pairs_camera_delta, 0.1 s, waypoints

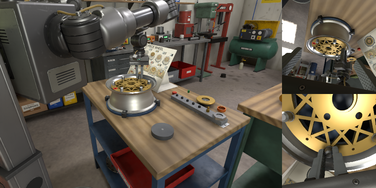R -9 -110 1021, 1 90 43, -100 1 1, 16. L -268 -305 1043, 44 89 -9, 72 -30 62, 110. Base. Camera 477, -1 -90 -43

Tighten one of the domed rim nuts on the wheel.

R: position x=+0 y=+0 z=+0 rotation rx=-0.1 ry=-0.3 rz=-0.1 grip=-16 | L: position x=+0 y=-1 z=-1 rotation rx=+0.0 ry=+0.3 rz=+0.1 | base forward=+0 left=+0 turn_left=+0.0
